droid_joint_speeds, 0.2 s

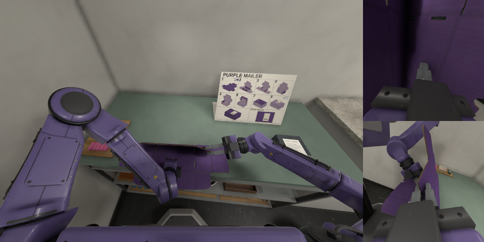R joints 32 74 127 119 -7 -63 -106, 375 -119 978, -11 98 -14, 89 16 44, 14. L joints 112 8 47 137 -114 -93 78, 371 40 865, 70 -5 -71, -71 6 -70, 0. Torso joints 743. Base. Head 0 49. Camera 125 -4 1456, 66 0 -75, 0 -100 0

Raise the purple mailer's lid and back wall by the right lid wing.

[0.18, -0.14, -0.05, -0.22, 0.14, -0.17, 0.46, 0.88, 0.00, -0.01, 0.01, -0.01, 0.01, -0.01, 0.00, 1.00, 0.001, 0.000, 0.000, 0.00, 0.00, 0.00]
